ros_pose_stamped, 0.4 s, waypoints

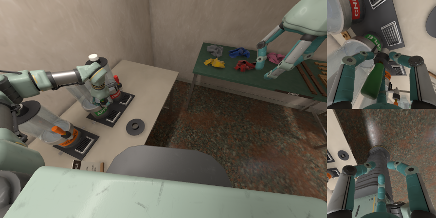R 384 -252 1352, 0 0 -100, -82 -58 0, 32, tips 0 -24 147, 21 12 146, -21 12 146. L 494 425 1004, 5 32 -95, -17 -93 -32, 39, tips 0 28 146, 24 -14 146, -23 -13 146. Base. Camera 99 8 1527, 58 6 -81, 10 -100 0
right_pose: {position: {x: 0.3840, y: -0.2516, z: 1.3521}, orientation: {x: -0.889, y: 0.459, z: 0.000, w: 0.001}}
right_gripper: {position: 0.0320}
right_thumb: {thumb_x: 0.0000, thumb_y: -0.0245, thumb_z: 0.1467}
right_index: {index_x: 0.0205, index_y: 0.0119, index_z: 0.1464}
right_middle: {middle_x: -0.0206, middle_y: 0.0119, middle_z: 0.1463}
left_pose: {position: {x: 0.4936, y: 0.4248, z: 1.0043}, orientation: {x: -0.983, y: 0.087, z: -0.013, w: 0.162}}
left_gripper: {position: 0.0393}
left_thumb: {thumb_x: 0.0000, thumb_y: 0.0285, thumb_z: 0.1463}
left_index: {index_x: 0.0241, index_y: -0.0140, index_z: 0.1465}
left_middle: {middle_x: -0.0233, middle_y: -0.0131, middle_z: 0.1463}
base: {forward: 0.0000, left: 0.0000, turn_left: 0.000}

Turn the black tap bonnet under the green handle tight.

right_pose: {position: {x: 0.3832, y: -0.2509, z: 1.3528}, orientation: {x: -0.889, y: 0.459, z: 0.000, w: 0.001}}
right_gripper: {position: 0.0319}
right_index: {index_x: 0.0208, index_y: 0.0120, index_z: 0.1465}
right_middle: {middle_x: -0.0200, middle_y: 0.0128, middle_z: 0.1458}
left_pose: {position: {x: 0.4942, y: 0.4246, z: 1.0052}, orientation: {x: -0.963, y: -0.213, z: 0.037, w: 0.162}}
left_gripper: {position: 0.0429}
left_thumb: {thumb_x: 0.0000, thumb_y: 0.0295, thumb_z: 0.1463}
left_index: {index_x: 0.0250, index_y: -0.0145, index_z: 0.1467}
left_middle: {middle_x: -0.0254, middle_y: -0.0141, middle_z: 0.1464}
base: {forward: 0.0007, left: -0.0001, turn_left: 0.000}
